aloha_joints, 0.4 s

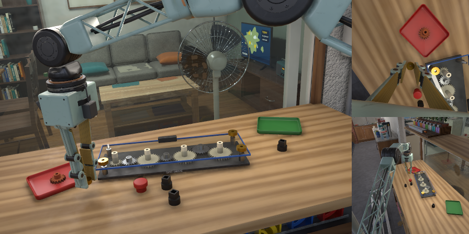R joints -59 56 50 0 74 3, 562 883 59, 0 0 -100, 83 -56 0, 28. Torso joints 13. Base. Camera -226 816 495, 91 -22 -36, -26 -96 -7
[-1.028, 0.983, 0.869, -0.001, 1.286, 0.050, 0.16, 0.013, 0.000, 0.000, 0.000]

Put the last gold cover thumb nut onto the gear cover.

[-1.002, 0.984, 0.792, 0.002, 1.364, -0.559, 0.00, 0.013, 0.000, 0.000, 0.000]
